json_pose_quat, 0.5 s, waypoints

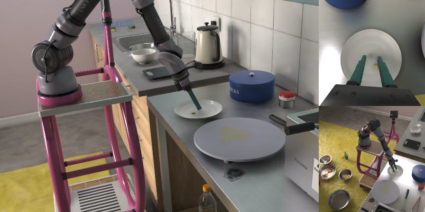R 415 445 37, 8 40 -91, 98 -19 0, 34. Camera 1769 -88 652, -89 24 -39, 30 95 -8
{"arm": {"position": [0.415, 0.445, 0.037], "rotation": [0.131, -0.755, -0.623, -0.159], "gripper": 0.034}}

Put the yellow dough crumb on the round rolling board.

{"arm": {"position": [0.421, 0.433, 0.039]}}
